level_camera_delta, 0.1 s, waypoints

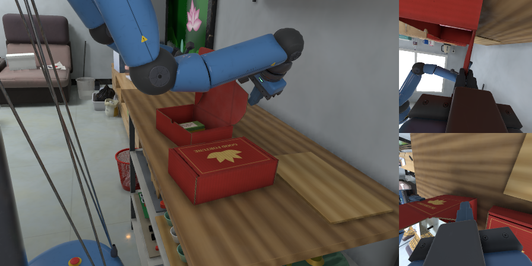R 180 254 864, -13 79 60, 57 55 -61, 0. L 15 267 1078, 47 24 -85, 87 0 49, 7. Base. Camera 431, 3 39 92, 100 -7 0

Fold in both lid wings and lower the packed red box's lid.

R453500492500500500500 L500500500500500500493 B500501500
